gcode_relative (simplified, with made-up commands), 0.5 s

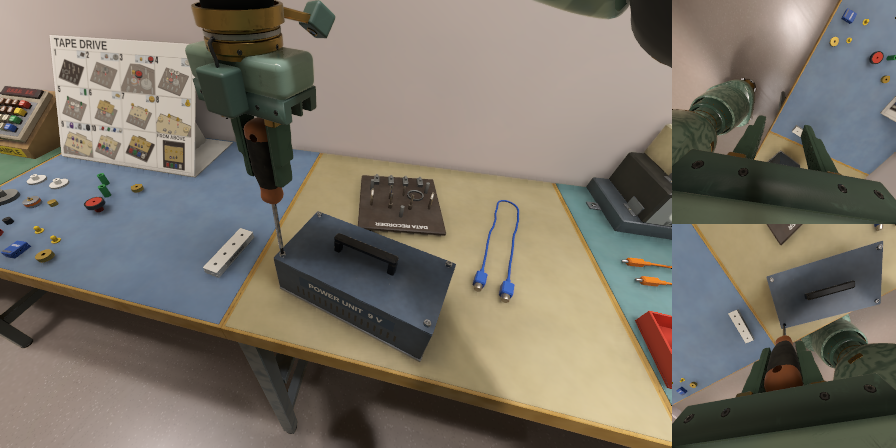R 488 78 1074, 1 1 -100, -52 -85 -1, 33. L 439 361 1123, -1 -1 -100, 100 0 -1, 50. Base. Head 0 43. Camera 205 0 1252, 73 0 -68, 0 -100 0

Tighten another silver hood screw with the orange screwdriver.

T1 G91 G1 X-2.3 Y-1.8 Z-0.1 A0.1 B0.3 C-56.9 S0.0
